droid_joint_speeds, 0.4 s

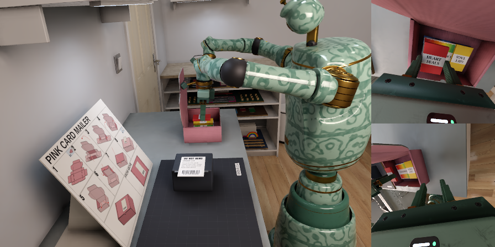R joints 115 72 -97 102 146 -94 60, 476 -315 152, 8 46 -88, -1 -89 -46, 34. L joints 113 5 -101 83 130 -98 105, 500 -31 98, 8 0 -100, -2 -100 0, 53. Torso joints 289. Base. Camera 463 1157 546, 9 -92 -37, -100 -7 -7

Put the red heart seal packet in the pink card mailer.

[0.00, 0.00, 0.00, 0.00, 0.00, 0.00, 0.00, 0.69, -0.23, -0.01, -0.09, 0.01, -0.29, 0.19, -0.03, 0.55, 0.000, 0.000, 0.000, 0.000]
